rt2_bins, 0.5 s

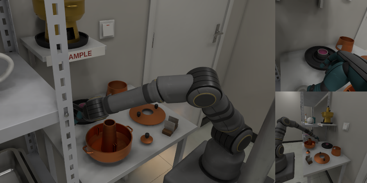R 525 304 898, 50 34 -80, 57 -82 0, 33, tips 13 8 105, 13 70 105, 5 37 62. Base. Camera -100 656 1427, 59 -64 -49, -71 -70 7

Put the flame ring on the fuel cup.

0 129 138 113 127 130 119 149 128 128 128 128 128 128 128 128 128 128 128 128
